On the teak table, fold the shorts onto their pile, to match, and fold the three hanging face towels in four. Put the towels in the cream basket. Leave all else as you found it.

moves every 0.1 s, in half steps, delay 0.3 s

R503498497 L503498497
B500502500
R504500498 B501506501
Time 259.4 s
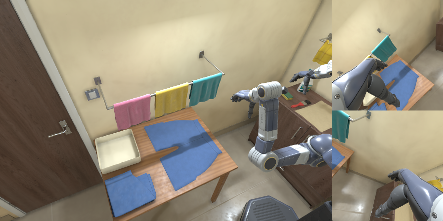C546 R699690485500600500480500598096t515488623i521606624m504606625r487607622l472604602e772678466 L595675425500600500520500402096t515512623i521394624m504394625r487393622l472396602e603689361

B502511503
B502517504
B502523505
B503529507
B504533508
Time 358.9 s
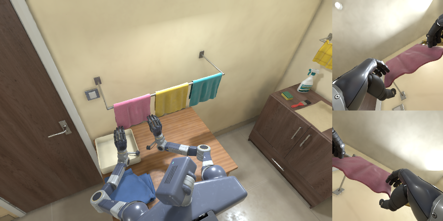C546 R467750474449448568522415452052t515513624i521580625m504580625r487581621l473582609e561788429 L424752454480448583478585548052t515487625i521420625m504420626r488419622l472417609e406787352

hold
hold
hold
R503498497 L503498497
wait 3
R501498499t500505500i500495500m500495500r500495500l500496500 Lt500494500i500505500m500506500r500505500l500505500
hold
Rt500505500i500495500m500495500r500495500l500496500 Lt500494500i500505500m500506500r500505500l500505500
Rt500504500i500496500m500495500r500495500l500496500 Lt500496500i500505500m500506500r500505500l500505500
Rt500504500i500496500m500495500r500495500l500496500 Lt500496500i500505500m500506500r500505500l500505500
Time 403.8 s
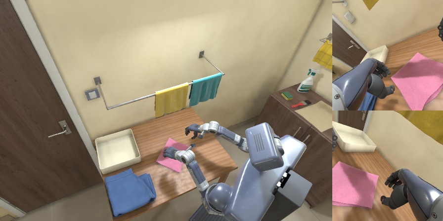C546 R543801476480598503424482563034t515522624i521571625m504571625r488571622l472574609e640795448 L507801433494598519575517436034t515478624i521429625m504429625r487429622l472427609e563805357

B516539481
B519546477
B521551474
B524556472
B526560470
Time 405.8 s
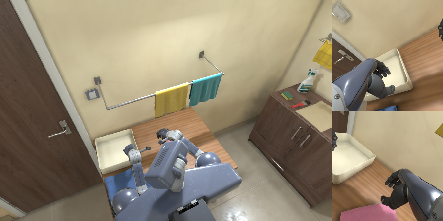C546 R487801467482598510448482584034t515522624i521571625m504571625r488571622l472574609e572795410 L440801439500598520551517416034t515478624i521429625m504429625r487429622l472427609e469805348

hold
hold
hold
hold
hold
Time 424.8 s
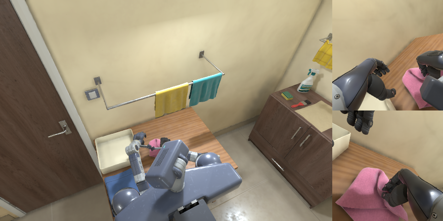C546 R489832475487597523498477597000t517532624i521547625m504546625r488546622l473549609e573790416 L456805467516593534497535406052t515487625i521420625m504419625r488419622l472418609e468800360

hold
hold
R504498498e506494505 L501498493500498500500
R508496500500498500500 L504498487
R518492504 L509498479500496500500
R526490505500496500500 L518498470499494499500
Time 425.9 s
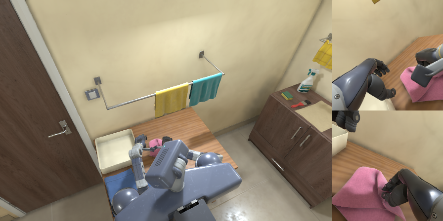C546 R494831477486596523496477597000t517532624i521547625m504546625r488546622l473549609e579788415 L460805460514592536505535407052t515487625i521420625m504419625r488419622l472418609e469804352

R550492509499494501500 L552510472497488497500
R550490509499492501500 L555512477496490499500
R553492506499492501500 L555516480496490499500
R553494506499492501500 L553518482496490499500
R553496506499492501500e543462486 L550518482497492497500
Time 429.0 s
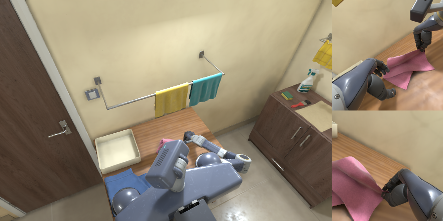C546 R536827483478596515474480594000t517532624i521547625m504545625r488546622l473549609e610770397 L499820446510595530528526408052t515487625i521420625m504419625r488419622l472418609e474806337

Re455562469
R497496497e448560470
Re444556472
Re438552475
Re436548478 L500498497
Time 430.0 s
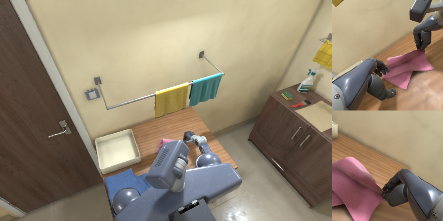C546 R536827483478596515474480594000t517532624i521547625m504545625r488546622l473549609e584801381 L499820446510595530528526408052t515487625i521420625m504419625r488419622l472418609e474806338

R501506499t499500499i500516502m499517501r498523502l497522502
R506498503501496501500t498482501i500527502m499534503r498531500l500529500
R510488507501492501500t498476501i500529499m500527500r500523499
R516476509500488500500t499481501i499520499r502511498
R517470511500486500500t499493500i499508499m500506498r502505499l501506499
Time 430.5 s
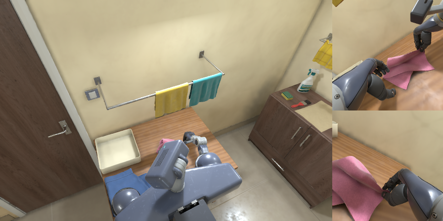C546 R536828483478596515474480594002t517535623i522552626m504551625r486557623l470558611e572806379 L499820446510595530528526408052t515487625i521420625m504419625r488419622l472418609e474806338

R519466512503486500500t500499500m500503500r501502500
R519466509504484501500
R514466508503484503500
R510468507501486501500
R504472504501486501500
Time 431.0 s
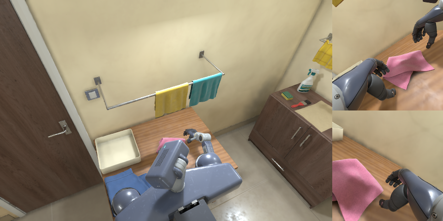C546 R540822487476596513464479591053t515513624i521580626m504580625r487581621l472582609e580802385 L499820446510595530528526408052t515487625i521420625m504419625r488419622l472418609e474806338

R504474501501486501500
R503478500501486501500
R501482501503490500500
R500488500501494499500
R500494497500496500500
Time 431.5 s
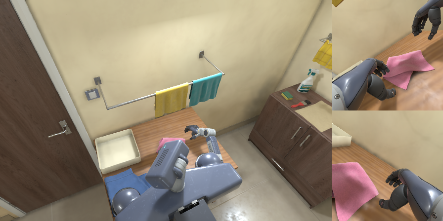C546 R543815489473596511452476584053t515513624i521580626m504580625r487581622l472583609e587797390 L499820446510595530528526408052t515487625i521420625m504419625r488419622l472418609e474806337

R498496496
hold
hold
hold
B499498501
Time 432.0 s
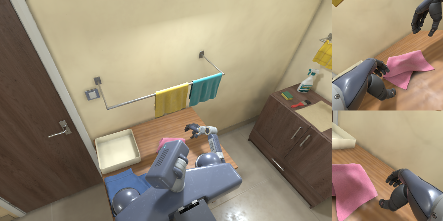C546 R543812489472595510447476581053t515513624i521580626m504580625r487581622l472583609e589795393 L499820446510595530528526408052t515487625i521420625m504419625r488419622l472418609e474806337

B497492504
B494484508
R504500498 B491475512
B488466516
B485459520
B483453523
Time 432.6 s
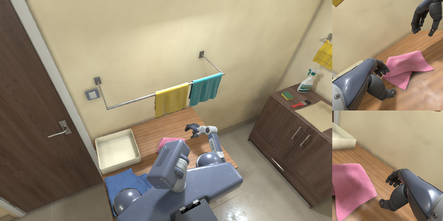C546 R544812489472596510446476581053t515513624i521580626m504580625r487581622l472583609e591795394 L501820446510595530530526408052t515487625i521420625m504419625r488419622l472418609e478806337

B481447525
B480443527
B479440529
B479438530
B478437530
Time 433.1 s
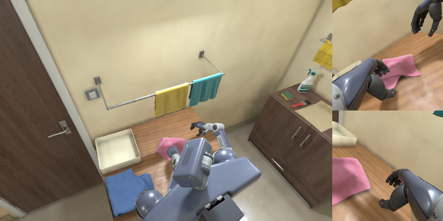C546 R556812494472596508440476576053t515513624i521580626m504580625r487581622l472583609e611795402 L517820447507595530536526411052t515487625i521420625m504419625r488419622l472418609e502806338

B478438530
B479440529
B481444527
B482448525
B483453523
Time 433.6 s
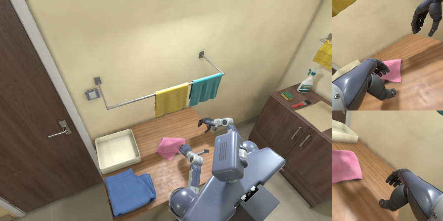C546 R573812503471595504432476569053t515513624i521580626m504580625r487581622l472583609e637795418 L539820452503595531546526415052t515487625i521420625m504419625r488419622l472418609e536806341

B485459520
B488467516
B491475512
B494483508
B497492504
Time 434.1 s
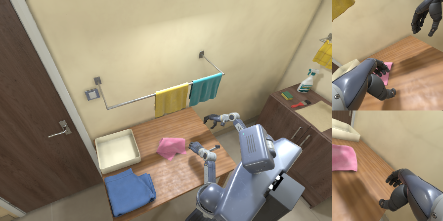C546 R586812512470595502426476562053t515513624i521580626m504580625r487581622l472583609e657795433 L557820458500595531554526420052t515487625i521420625m504419625r488419622l472418609e564806347

hold
hold
R496498496 L494498497500498500500t500495500i500505500m500505500r500505500l500506500
R493500496500498500500 L493500499497494500500
R483500495501494499500 L483502500493488499500t500495500i500505500m500505500r500505500l500506500
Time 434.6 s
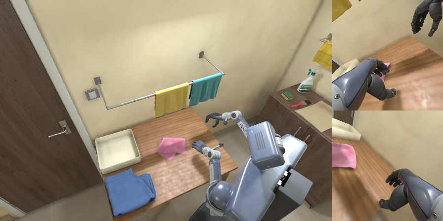C546 R589812515470595501424476560053t515513624i521580626m504580625r487581622l472583609e663795438 L561820460500595531556526421052t515487625i521420625m504419625r488419622l472418609e571806349

R471500492501492496500 L470504502491484497500t500495500i500505500m500505500r500504500
R460500487501488496500 L458510504490480499500t500497499i500502500m500501500
R456502483501486496500 L451514506489476497500t501487497i500506499m500504499
R454502481501486496500 L448520509489476495500t500496499i500502500m500501500
R457502481501488496500 L447524510490476493500t500491498i500505499m500503499
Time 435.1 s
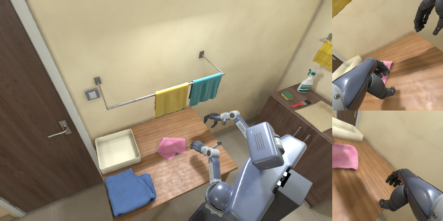C546 R585812514472596500422477557053t515513624i521580626m504580625r487581622l472583609e662794439 L557820460499596527562522425040t515481625i521426625m504425625r488425622l472425609e573805352

R458502480501486496500 L447526513491476492500t499506502i500498501m500500501
R460502478501486496500 L447530513493478490500
R464502480501486496500 L449534513494480492500
R470502482500488497500e492486523 L458534512496484493500t500502500
R478502488500492497500e495488517 L472524509497488494500
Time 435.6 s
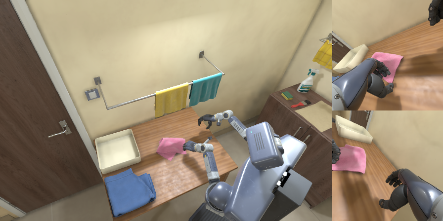C546 R573814509476597498414480547053t515513624i521580626m504580625r487581622l472583609e658792445 L543827463499599516579511439027t515472623i521431625m504429625r488427622l472425609e575801363

R488500492499496499500 L482516505500492497500
R494498495500498500500 L492514500
L497518497500500500500
L500518497
L500514497
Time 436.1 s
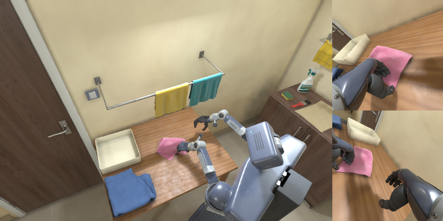C546 R566815506480598495409483538053t515513624i521580626m504580625r487581622l472583609e656790450 L533834466503599513587503450035t515478624i521428626m504428626r488427622l472425609e573797370

L500512497
L500510497
hold
hold
hold
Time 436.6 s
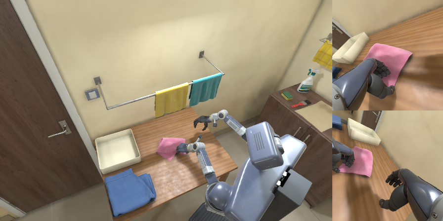C546 R566815506479598496409483538053t515513624i521580626m504580625r487581622l472583609e655790450 L533839466503599512587503450035t515478624i521428626m504428626r488427622l472425609e573798370

Lm499500499
R501498499
Lt501501500
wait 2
L501502499m500500501
L501504499r500501499
Lm501500501
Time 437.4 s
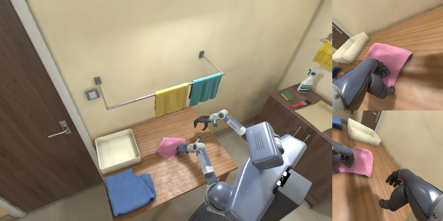C546 R566815506479598496409483538053t515513624i521580626m504580625r487581622l472583609e656790450 L533840466503599512587503450036t515479624i521428626m503428625r488427622l472425609e572798369

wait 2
Lt500495500i500506500m500505500r500504501l500505500
hold
Li500506500m500505500r500504500l500505500
Lt500496500i500507499m500505500r500505500l500505500
Lt500496500i500507499r500505500l500505500
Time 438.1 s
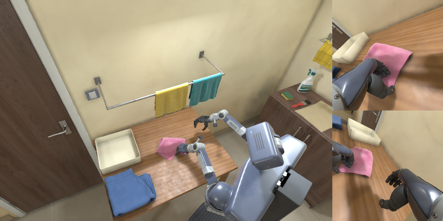C546 R566815506479598496409483538053t515513624i521580626m504580625r487581622l472583609e656790450 L533840466503599513587504450031t515477624i521431626m504430625r488430622l472428609e572798369

Lt500496500i500506500m500504500r500505500l500505500
Lt499496500i500504500m500504500r500505500l500505500
Lt499496500i500505500m500504500r500505500l500505500
Lt500496500i500505500m500504501r500505500l501505500
Lt500495500i500505500m500504501r500505500l501505500
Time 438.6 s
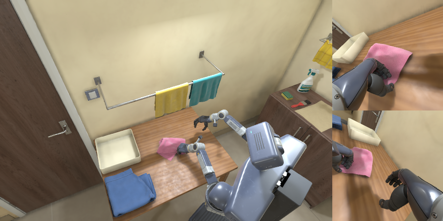C546 R566814506479598496409483538053t515513624i521580626m504580625r487581622l472583609e656790450 L533840467503599513587504450017t516471624i521440625m504437625r488437622l472436609e572798369

Lt500495500i500506500m500504500r500505500l500505500
Lt500495500i500506500m500505500r500506500l500505500
Lt500495500i500507499m500505500r500506500l500505500
Lt500494499i500506498m500505500r500506499l500505500
Lt500492499m500505500r500506499l500505500
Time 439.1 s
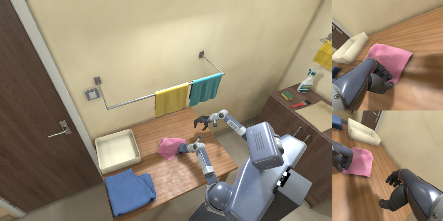C546 R566814506479598496409483538053t515513624i521580626m504580625r487581622l472583609e656790450 L533840467503599513587504450005t515465625i521447626m504443625r488444622l472444609e572798370

Lt500497499i500502499m500505500
Lt500496499m500501500
Lt501481494i499510497m500504498
Lt503468486i498517493m500507496
Lt505459478i497523489m501510494
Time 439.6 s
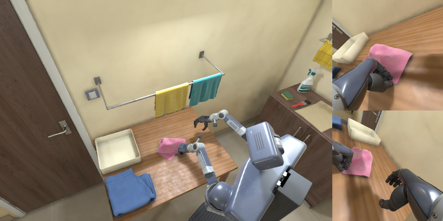C546 R566814506479598496409483538053t515513624i521580626m504580625r487581622l472583609e656790450 L533839467503599513587504450001t516464625i522448626m504448626r488452621l472451609e572798370

hold
Lt504466481
hold
Li498522489
hold
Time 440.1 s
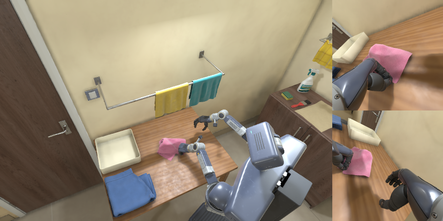C546 R566814506479598496409482538053t515513624i521580626m504580625r487581622l472583609e656790450 L533840466503599513587504450000t517456623i521450626m505448625r488453621l472451609e572798370

L498502496
L498496496
L500486497
L500474500503500503500
L501458501503500506500
L503448500503500506500
L506442500504500507500e513492507
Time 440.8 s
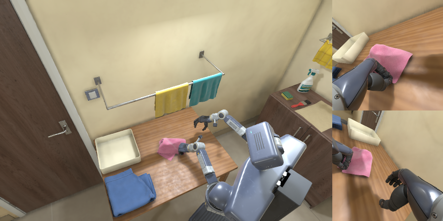C546 R566815506479598496409483538053t515513624i521580626m504580625r487581622l472583609e656790450 L533838466503599513587504450000t517455623i521448626m505448625r488453621l472451609e573798370

L507442501506502508500e516494504
L513440504507504510500
L514440505509504511500
L514440502510504512500
L510440498510504512500
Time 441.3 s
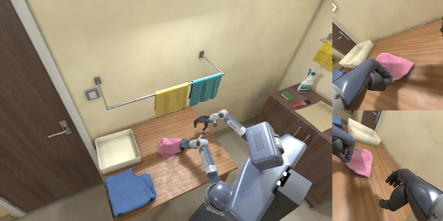C546 R566815506479598496409483538053t515513624i521580626m504580625r487581622l472583609e656790450 L534824468497598517586512450000t517455623i521448626m505448625r488453621l472451609e575797370

L511442494512506514500
L511444491512506514500
L511448488510506512500
L510458487509504511500
L507470490507504510500
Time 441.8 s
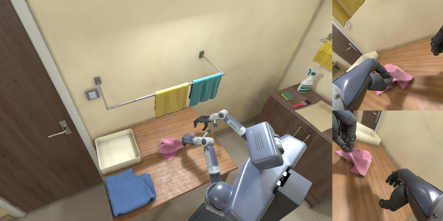C546 R566814506479598496409483538053t515513624i521580626m504580625r487581622l472583609e656790450 L537808468486595527581527448000t517455623i521448626m505448625r488453621l472451609e577797369

L503478491506502505500
L501488493503500503500
L501496496501500501500
hold
hold
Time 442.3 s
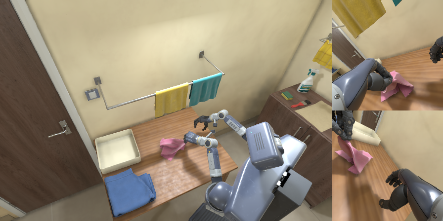C546 R566814506479598496409483538053t515513624i521580626m504580625r487581622l472583609e656790450 L539798467479592534577537447000t517455623i521448626m505448625r488453621l472451609e576799366

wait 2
L501494501
L504490507501500501500
L510482512502500504500
L515474519503500506500
L518464519503500506500
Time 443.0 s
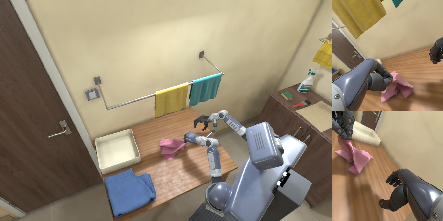C546 R566814506479598496409483538053t515513624i521580626m504580625r487581622l472583609e656790450 L539798467479591534576538447000t517455623i521448626m505448625r488453621l472451609e576799366

L517456516504500507500
L512446508506500508500
L507442498506500508500e515484514
L505454486
L504476473503502503500
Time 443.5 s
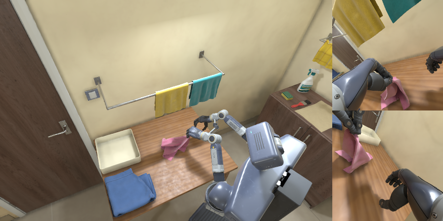C546 R566815506479598496409483538053t515513624i521580626m504580625r487581622l472583609e656790450 L543789472474589537574543449000t517455623i521448626m505448625r488453621l472451609e579795371

L497498456
L491512442
L488520437
L487522441
L487526447499498499500
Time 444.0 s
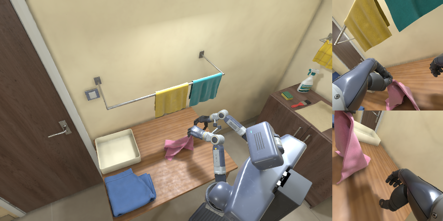C546 R566815506479598496409483538053t515513624i521580626m504580625r487581622l472583609e656790450 L543782466471587540572547449000t517455623i521448626m505448625r488453621l472451609e580796369

L486530451
L485536455498500496500
L485538458497500494500
L485540458496500496500
L485542458496500496500
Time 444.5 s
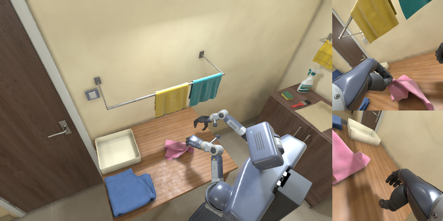C546 R566815506479598496409483538053t515513624i521580626m504580625r487581622l472583609e656790450 L540789452471587539573547449000t517455623i521448626m505448625r488453621l472451609e574804356

L483542459497500494500
L483542462497500494500
L483542462496500496500
L485542464496500496500
L485542464496500493500
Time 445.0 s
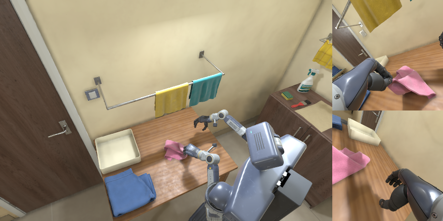C546 R566814506479598496409483538053t515513624i521580626m504580625r487581622l472583609e656790450 L536801441475590536575541448000t517455623i521448626m505448625r488453621l472451609e566808343

L486544465496500493500
L485544466497498494500
L486544468497500494500
L489538473496500496500
L491530480496500496500
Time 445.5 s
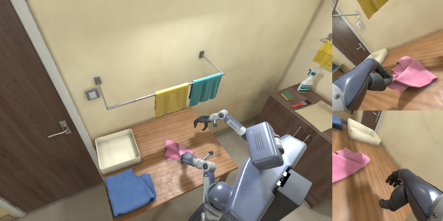C546 R566815506479598496409483538053t515513624i521580626m504580625r487581622l472583609e656790450 L532813432480592533577536446000t517455623i521448626m505448625r488453621l472451609e558810330

L494520486
L495512490499500499500
hold
hold
L500500497
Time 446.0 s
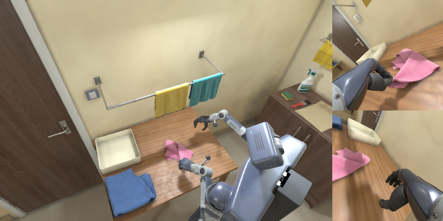C546 R566815506479598496409483538053t515513624i521580626m504580625r487581622l472583609e656790450 L529822426483594530578531446000t517455623i521448626m505448625r488453621l472451609e553809322

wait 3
R498500493t500506500i500495500m500495500r500495500l500495500
R495500487
R491502480t500505500i500495500m500495500r500495500l500496500
R486506471499498499500t500504500i500495500m500495500r500496500l500496500
R482510461i500497500m500499500
R476512455500498497500t501513498i500493499m500497499r500498500
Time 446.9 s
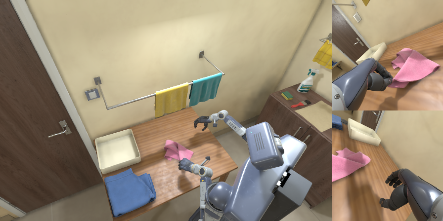C546 R566815505479598496409482538045t515517624i521577626m504577625r487577622l472579609e655791449 L529822426483594530578531446000t517455623i521448626m505448625r488453621l472451609e552809322

R475512451500498497500t500502500i500498500m500499500
R475512448498496496500i500501500
R475514448t499495501e493510490
R476514450500498497500
R476516450498498496500
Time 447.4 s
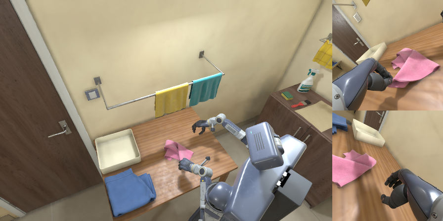C546 R560818495481598495408484537029t516527624i521569625m504572625r488573622l472575609e654794445 L529822426483594530578531446000t517455623i521448626m505448625r488453621l472451609e552809322

R475516448
R474516446498500496500
R473514441497498494500
R474514440498498493500
R476514438498498493500e486508492
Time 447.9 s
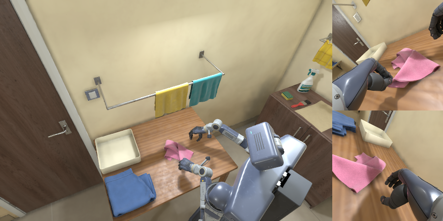C546 R554822482485599493407488535035t515522625i521572625m504572625r488573622l472575609e651797442 L529822426483594530578531446000t517455623i521448626m505448625r488453621l472451609e552809322

R476514441e486506495
R476518447498500496500e484506493
R480522460498500496500e483506492
R484524471498498496500
R490526485
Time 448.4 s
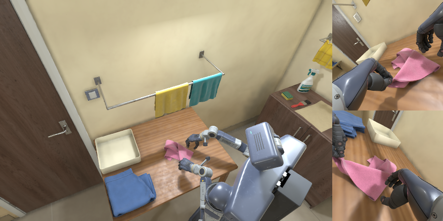C546 R547826466490599491406494534035t515522625i521572625m504572625r488573622l472575609e647800439 L529822426483594530578531446000t517455623i521448626m505448625r488453621l472451609e552809322

R493524493500500500500
R497520500
R499516501
R499514501
R500516497
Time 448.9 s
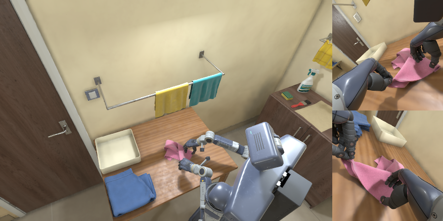C546 R543833460493599490406497534035t515522625i521572625m504572625r488573622l472575609e644802436 L529822426483594530578531446000t517455623i521448626m505448625r488453621l472451609e552809322

R501516499
R501514499
R501510499
R501508499
R501506499
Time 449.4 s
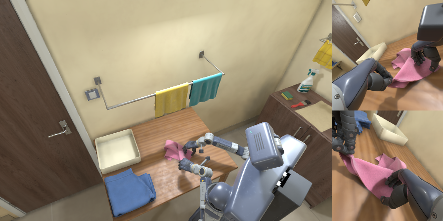C546 R542838460493599490406497534035t515522625i521572625m504572625r488573622l472575609e644803435 L529822426483594530578531446000t517455623i521448626m505448625r488453621l472451609e552809322

hold
hold
Rt500506500i500495500m500495500r500495500l500495500
hold
Rt500506500i500495500r500495500l500495500
Rt500506500i500495500m500496500r500495500l500495500
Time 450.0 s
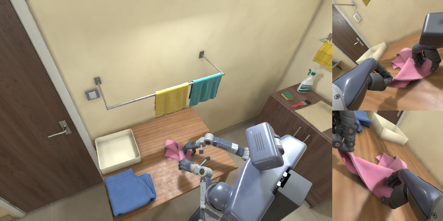C546 R542839460492599490406496534035t515522625i521572625m504572625r488573622l472575609e644803434 L529822426483594530578531446000t517455623i521448626m505448625r488453621l472451609e552809322

Rt500505500i500495500m500496501r500495500l500495500
Rt500505500i500495500m500496501r500495500l501494500
Rt500506499i500495500m500495500r500495500l501494500
Rt500506500i500495500m500495500r500495500l500494500
Rt499505500i500495500m500495500r500494500l500495500
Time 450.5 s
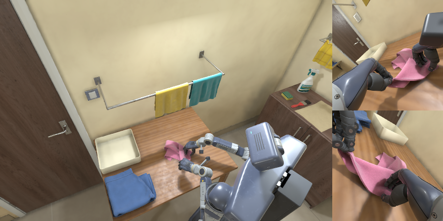C546 R542839460492599490406496534021t515529625i521564625m504565625r488565622l472567609e644803434 L529822426483594530578531446000t517455623i521448626m505448625r488453621l472451609e552809322

Rt499505500i500494500m500495500r500494500l500494500
Rt500507499i500494499m500495500r500494500l500494500
Rt500508499i500492499m500495500r500494500l500494500
Rt500503499i500492499m500495500r500494500l500494500
Ri500497499m500495500r500494499
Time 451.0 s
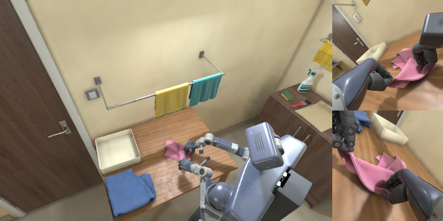C546 R542839460492599490406496534009t515534625i521558626m504559625r488557622l472558609e644803434 L529822426483594530578531446000t517455623i521448626m505448625r488453621l472451609e552809322

Ri499498499m500494500r500494499
Ri499499499m500496500
Rt501519494i499488496m500496498
Rt503533486i498481492m501493495
Rt505542479i498477489m501490494
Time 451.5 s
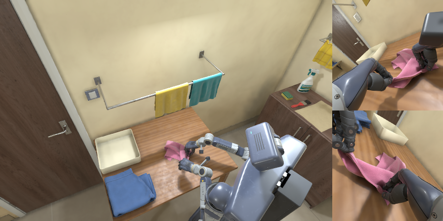C546 R542839460492599490406496534005t515533625i521553626m504553626r487549622l472550610e644803434 L529822426483594530578531446000t517455623i521448626m505448625r488453621l472451609e552809322

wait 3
Ri497476488
R501502499 L501496499
R501496499501500501500 L503490500501502499500
R503482500502500504500 L501480501
R504464498502498510500 L500468503500504500500
